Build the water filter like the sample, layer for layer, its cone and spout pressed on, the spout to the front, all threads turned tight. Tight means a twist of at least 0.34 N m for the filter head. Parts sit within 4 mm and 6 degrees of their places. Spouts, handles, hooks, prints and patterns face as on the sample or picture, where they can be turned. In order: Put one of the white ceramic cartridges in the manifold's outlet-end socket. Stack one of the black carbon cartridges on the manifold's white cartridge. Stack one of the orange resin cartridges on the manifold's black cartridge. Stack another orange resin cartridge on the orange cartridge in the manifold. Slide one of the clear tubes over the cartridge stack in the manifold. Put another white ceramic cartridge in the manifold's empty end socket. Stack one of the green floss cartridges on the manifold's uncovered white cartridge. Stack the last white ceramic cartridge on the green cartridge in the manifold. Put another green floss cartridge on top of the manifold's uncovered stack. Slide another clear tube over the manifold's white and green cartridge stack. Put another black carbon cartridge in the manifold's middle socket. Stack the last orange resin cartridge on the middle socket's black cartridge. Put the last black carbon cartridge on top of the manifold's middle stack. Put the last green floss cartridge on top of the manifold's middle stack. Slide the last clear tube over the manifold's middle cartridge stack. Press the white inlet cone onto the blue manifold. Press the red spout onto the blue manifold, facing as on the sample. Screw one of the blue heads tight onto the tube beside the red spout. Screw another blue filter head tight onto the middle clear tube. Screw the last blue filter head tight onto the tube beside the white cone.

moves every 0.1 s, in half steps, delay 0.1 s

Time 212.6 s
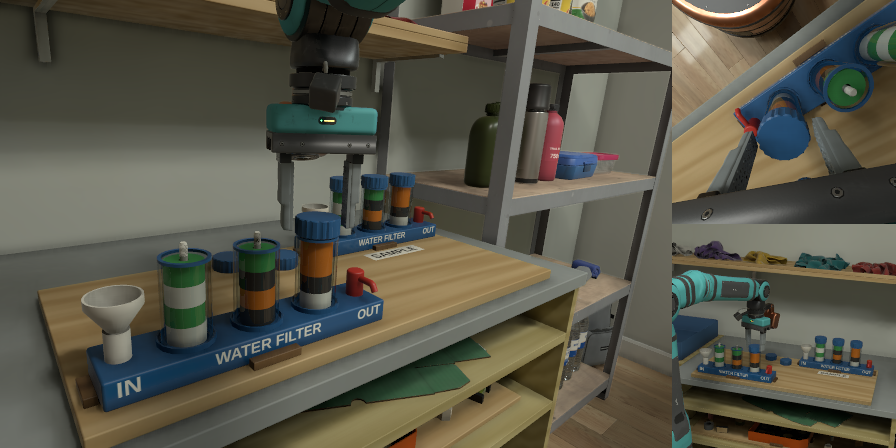C515 R496537368500600501412501453059

R501498498500346500500
R501498499500346500500
R502498499500346500500
R501498497500346500500
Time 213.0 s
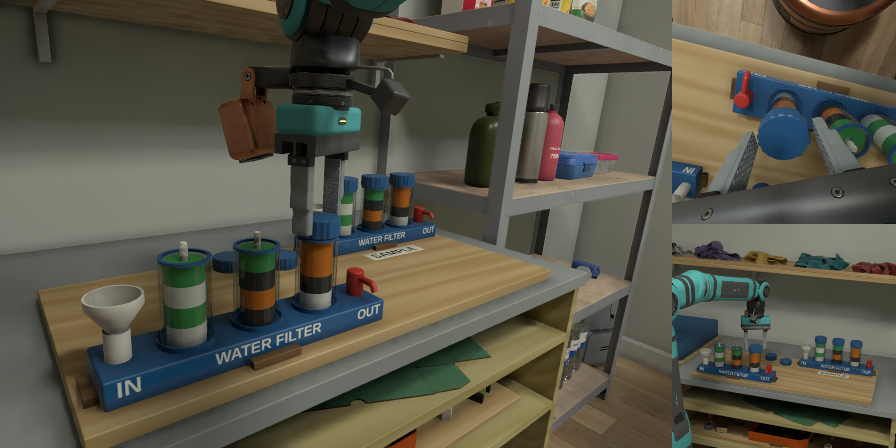C515 R496537368500600501476501403059

R500498498500346500500
R500498498500346498500
R501498498499346498500
R501498498499346497500
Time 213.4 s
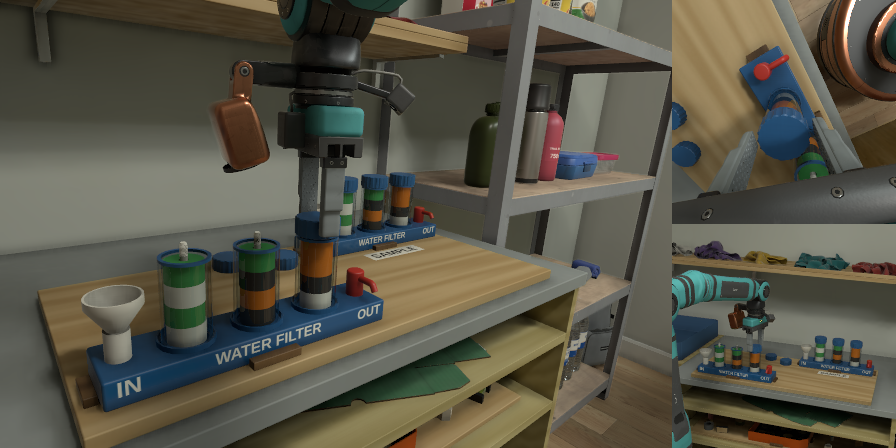C515 R496537367500600501556501417059

R501498498498346499500
R502498499500346500500
R502498499500352500500
R501498498500392500500
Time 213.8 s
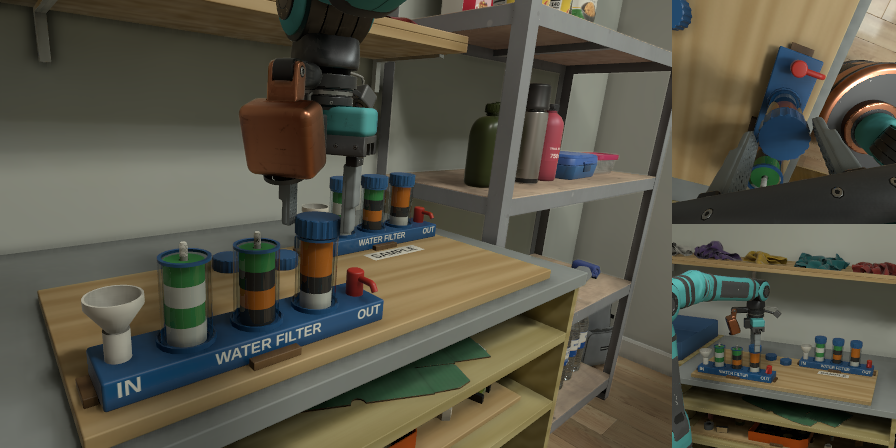C515 R496537367500600500597500475059

R500498498500436500500
hold
hold
hold
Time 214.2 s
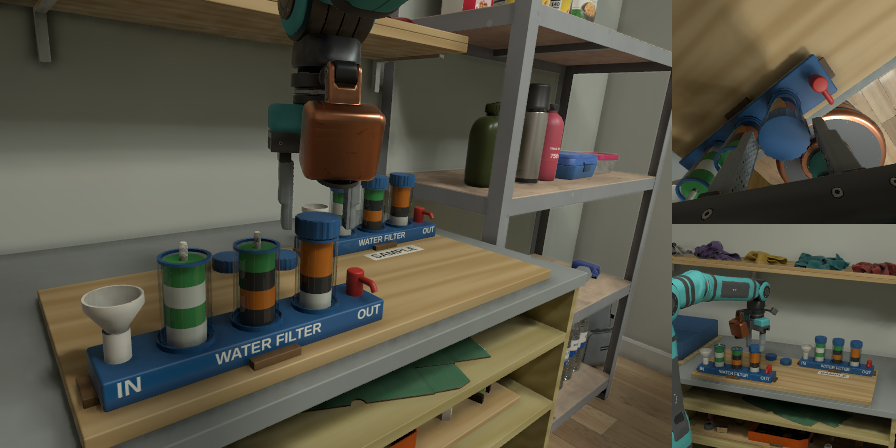C515 R496537368500600500597500523059

hold
R502498499500548500483
R502498499500594500500
R502498498500632500500
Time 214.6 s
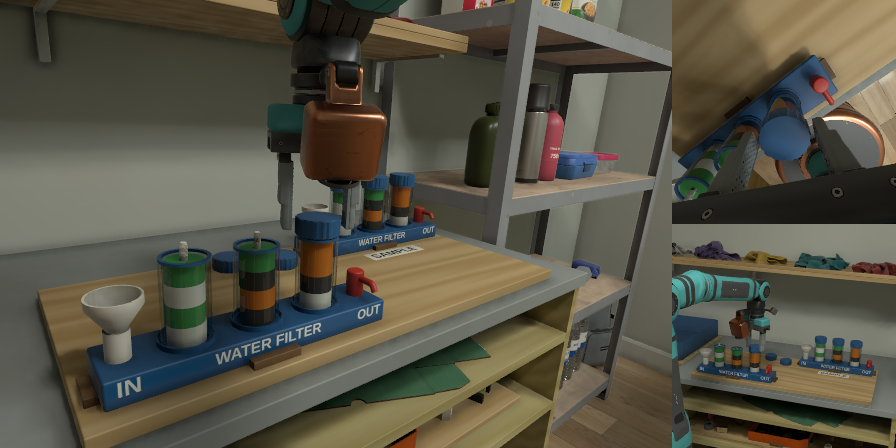C515 R496537368500600500599500514049

R502498498500648500500
R502498498500652500500
R501498497500654500492
R502498499500654500500
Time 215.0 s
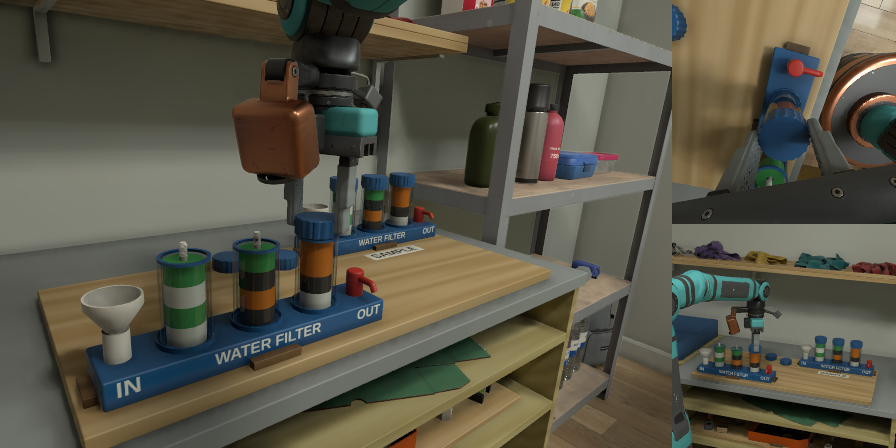C515 R496537368500600500580500440049

R501498499500654500500
R501498498500654500500
R501498498499654502500
R500498498500656502500
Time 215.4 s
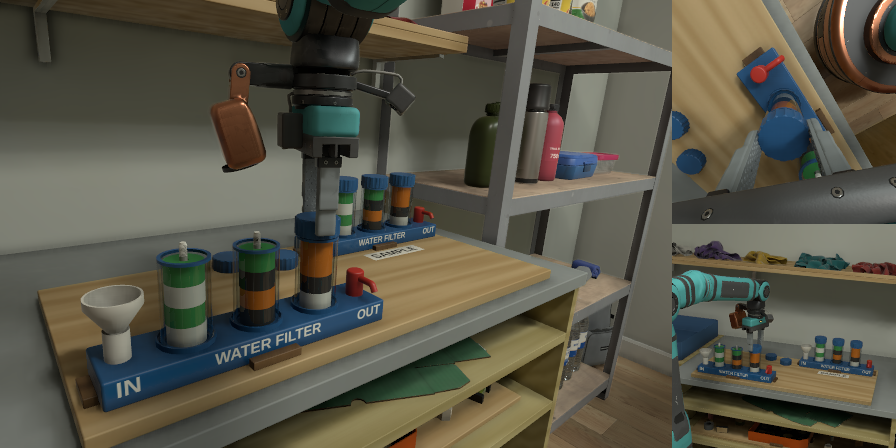C515 R496537368500600500510500400048

R500498498500656502500
R502498500500656502500
R502498499501654502500
R502498499501654502500
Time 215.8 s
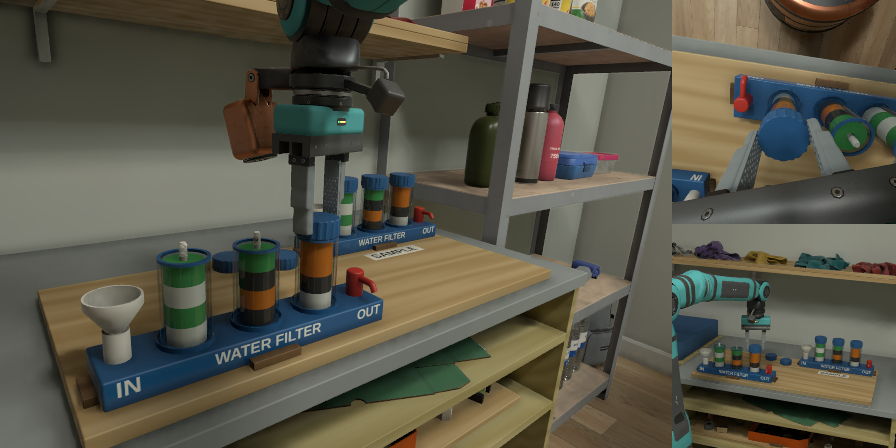C515 R496537367500600500432500426048

R501498498500654500500
R501498498500654500500
R501498498500654500500
R500498498500654500500
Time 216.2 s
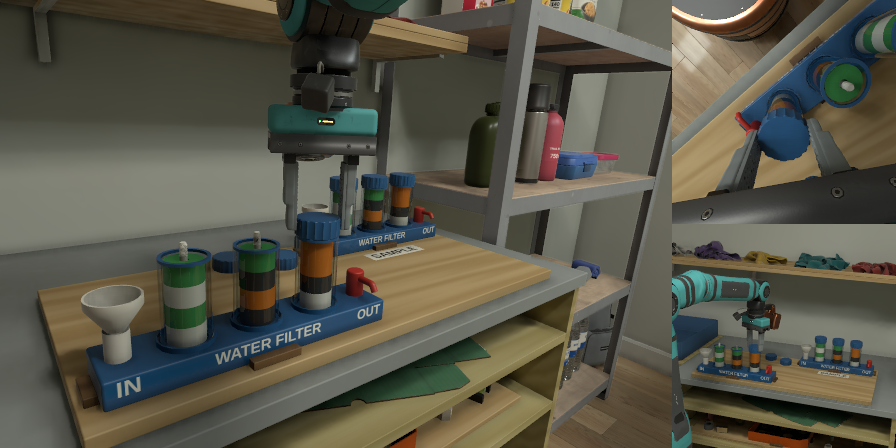C515 R496537367500600500400500501048

R502498500500654500500
R502498499501654502500
R502498499501656502500
R501498499501656501500
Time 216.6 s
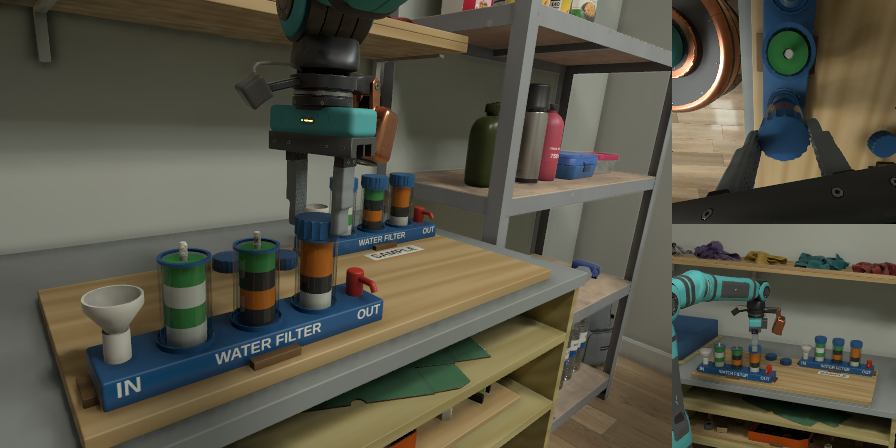C515 R496537367500600500433500574048

R501498498500656500500
R501498498500654500500
R500498498500654500500
R500498498500654500500
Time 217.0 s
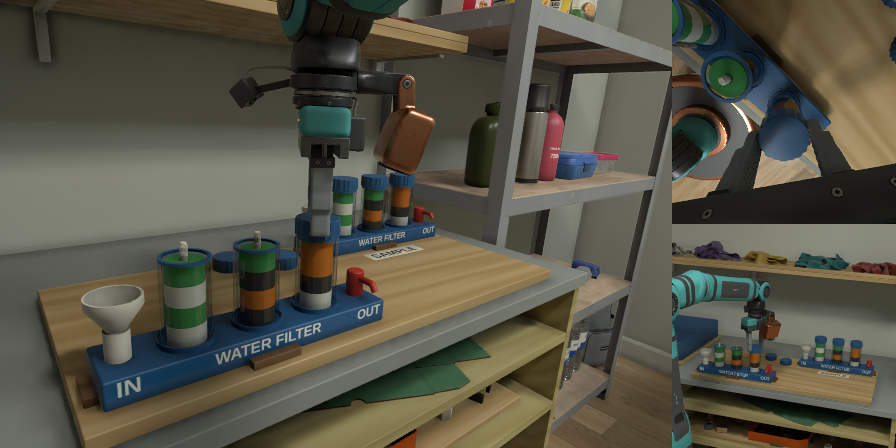C515 R496537367500600500511500599048

R502498498500646500500
R502498499500608500500
hold
R501498499500526500500
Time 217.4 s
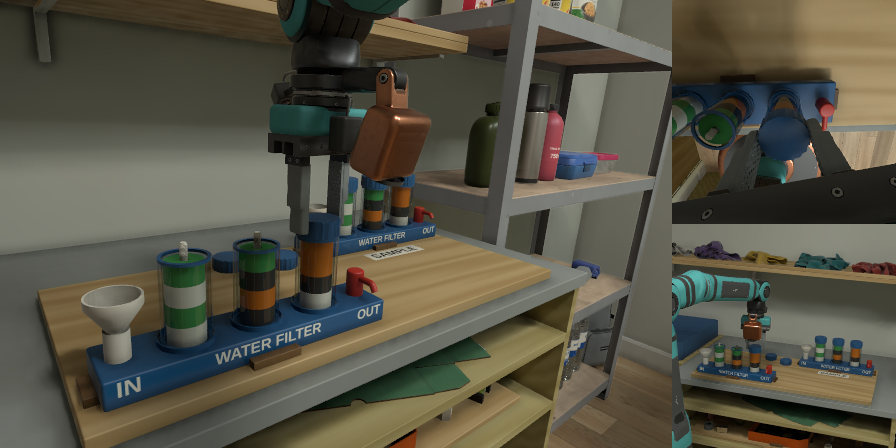C515 R496537368500600500574500568048

hold
hold
hold
R501498498502456501511
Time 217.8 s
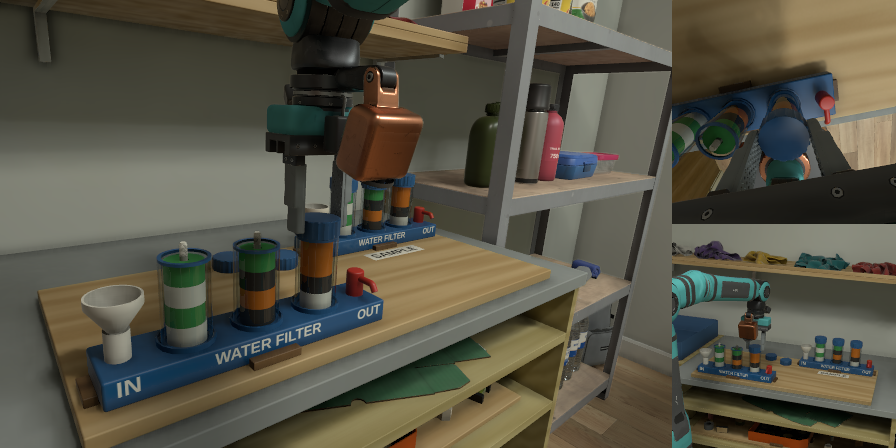C515 R496537368500600500578500563048

R501498498503412500500
R501498498501374498500
R500498497501360499500
R501498497500356500500
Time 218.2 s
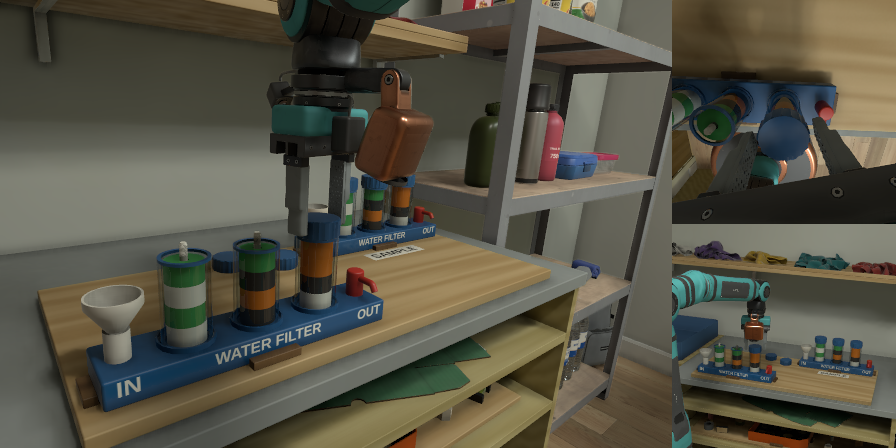C515 R496537368500600501544500590059

R501496497500354500500
R502496498500354500500
R500498498500354500500
R500498498500354500500
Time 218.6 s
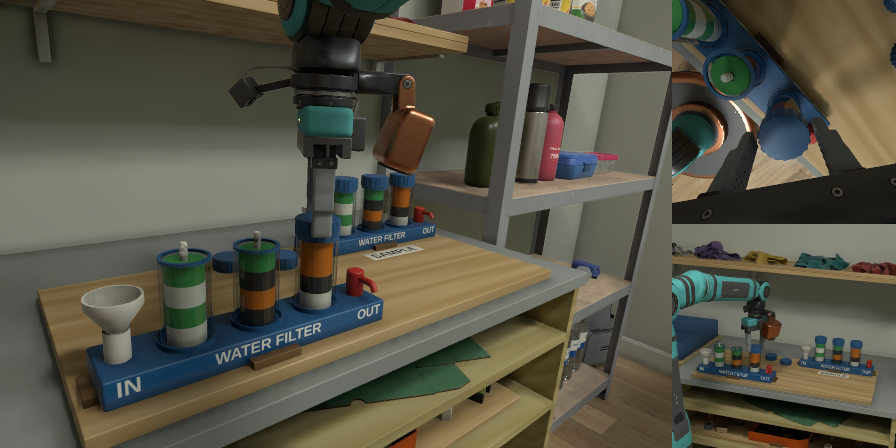C515 R496537367500600500467500594059

R501498498500352500500
R501498498503352500500
R501498499503352500500
R502498499502354499500
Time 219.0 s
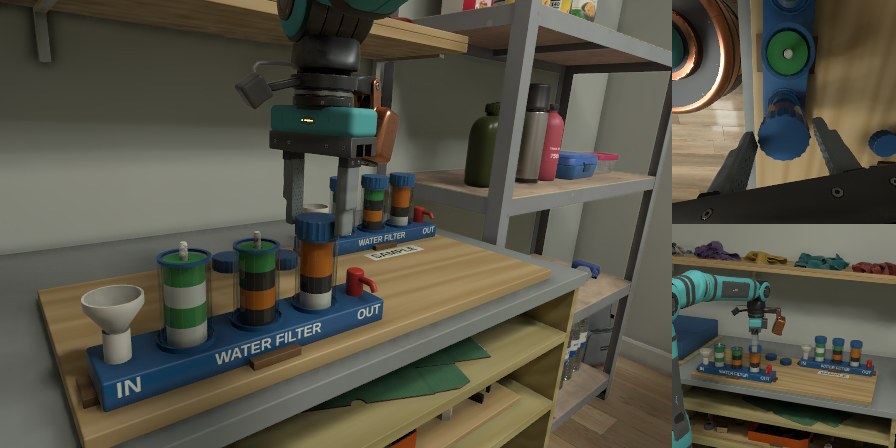C515 R496537368500600500409500542059

R502498499500354500500
R500498498500354500500
R500498498500352500500
R501498498500352500500
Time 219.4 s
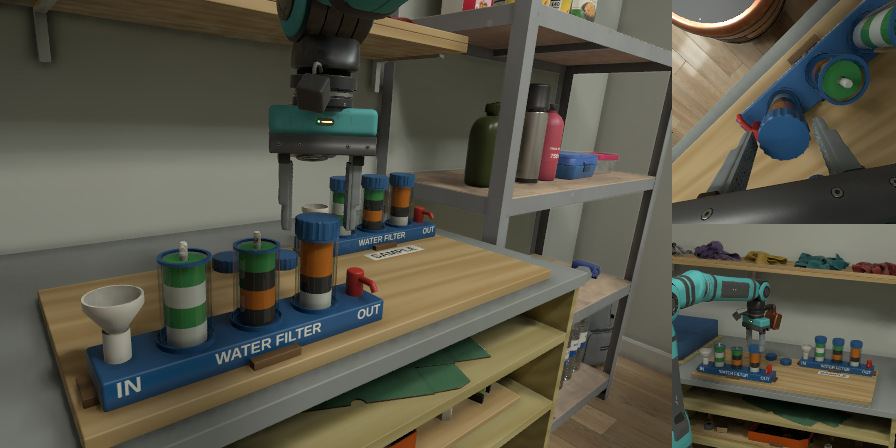C515 R496537368500600500406500465059

R501498498500360500500
R501498498500398500500
R501498499500440500500
hold
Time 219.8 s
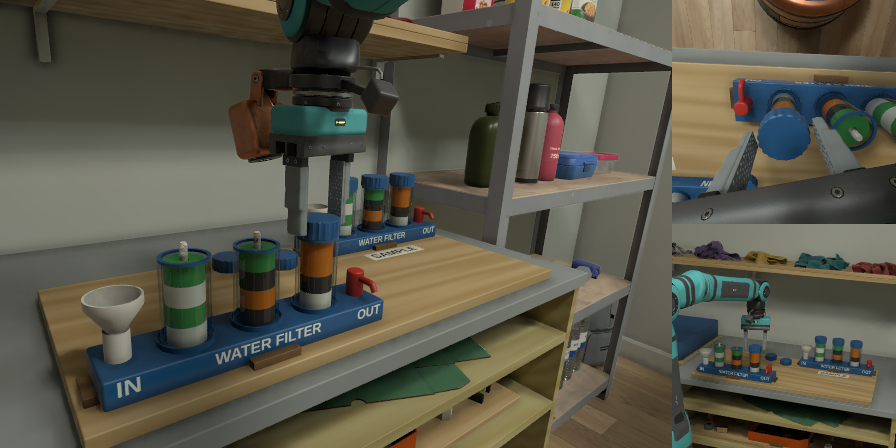C515 R496537368500600500450500413059

hold
hold
hold
R501498497500544500483
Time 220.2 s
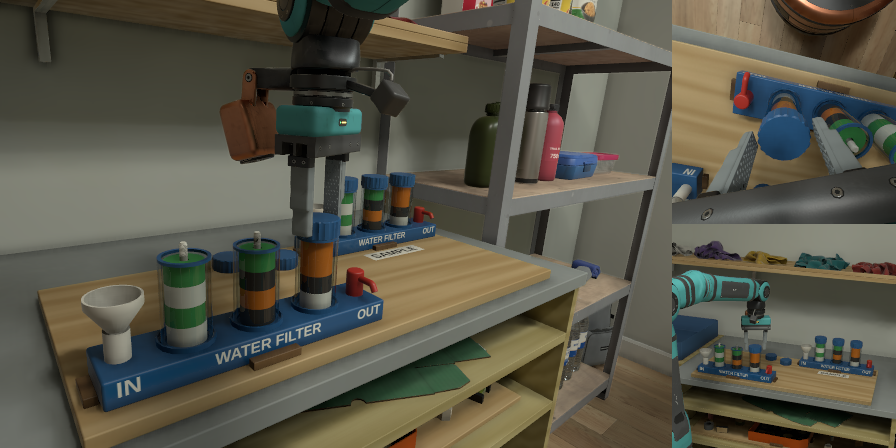C515 R496537368500600500456500410059

R501498497500588500500
R501498497500626500500
R502498499500642500500
R501498499500646500500
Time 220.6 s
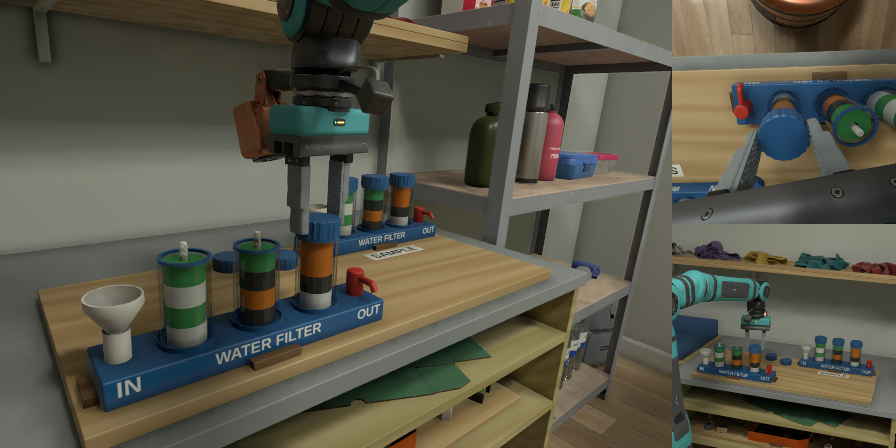C515 R496537368500600500422500438049

R501498498500642500492
R501498498500482500500
hold
hold
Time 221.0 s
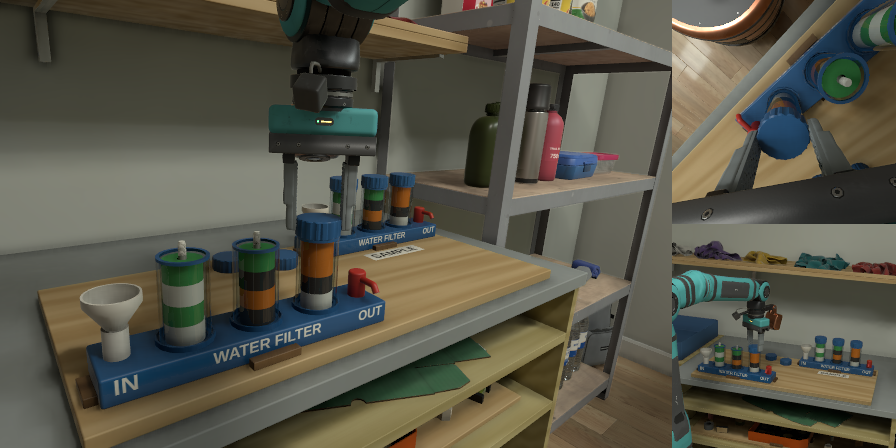C515 R496537368500600500401500487049

hold
hold
R503498499500504500500
R503498499500524500500
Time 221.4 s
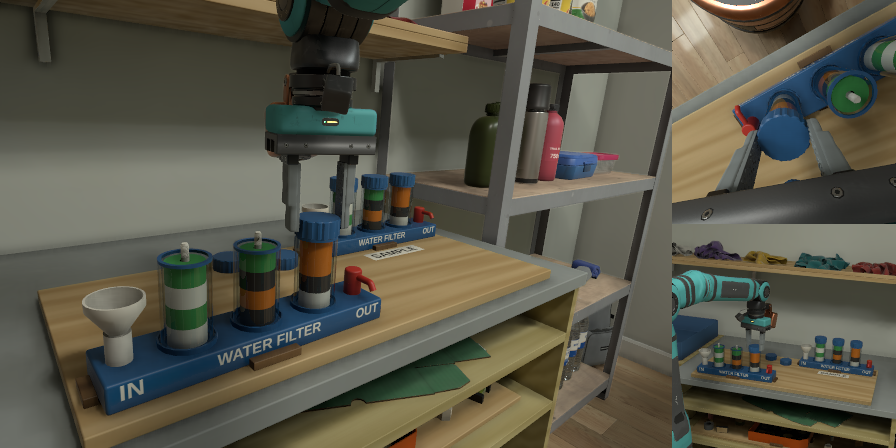C515 R496537368500600500409500459048

R503498499500528500500
hold
hold
hold
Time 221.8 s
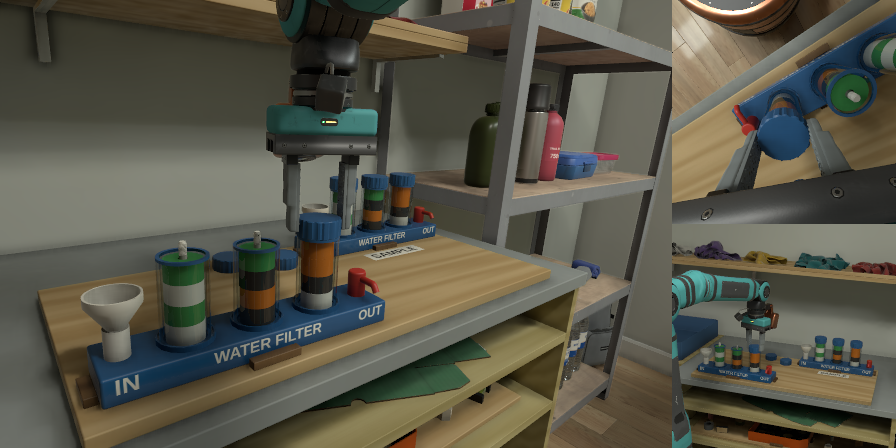C515 R496537367501600500405500468048

hold
hold
R500498500502506501511
hold
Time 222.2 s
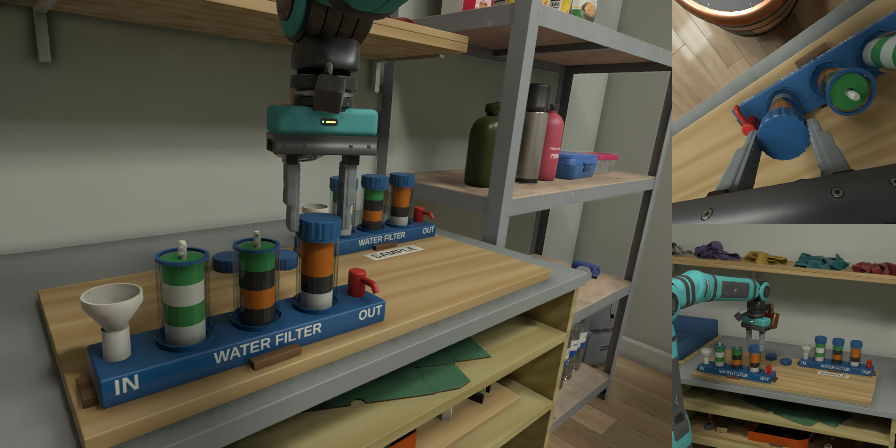C515 R496537368500600500405500469059

R501498498
hold
R498486499
R494464506500498500500
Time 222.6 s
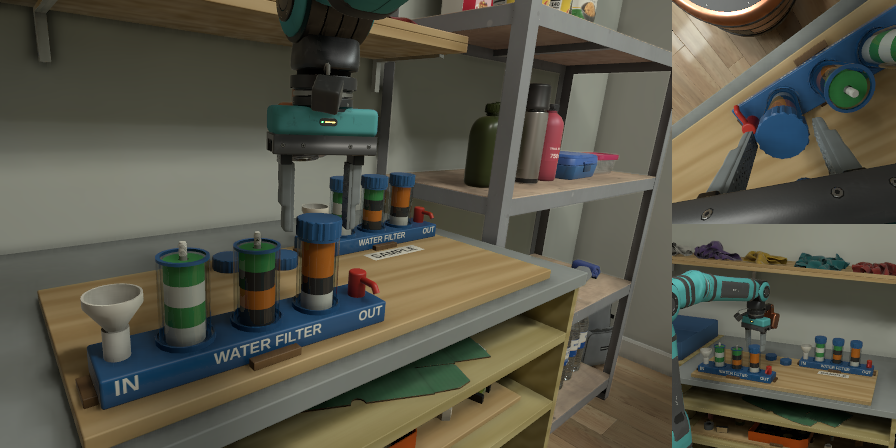C515 R496537368500600501404500471059

R477458526500494500500
R455468557500486500500
R437498581500482500500
R426528595498478499500
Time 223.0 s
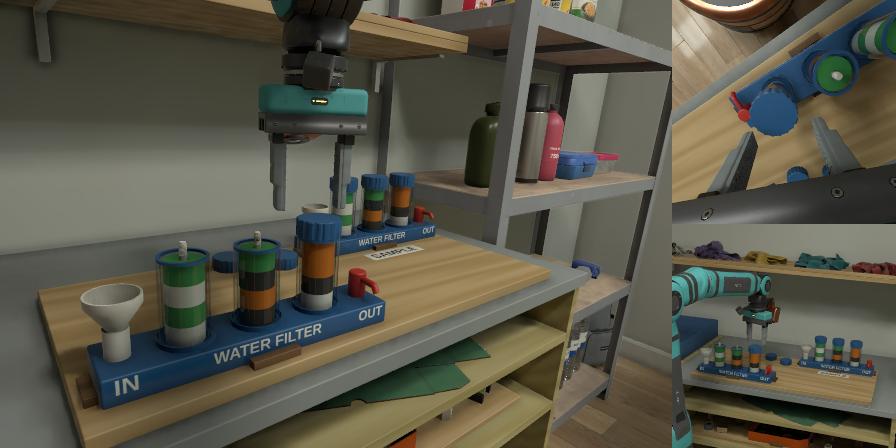C515 R492532373500600501406500467059

R424550596500478500500
R425562595500478500500
R424566593502478501500
R425568593502478501500
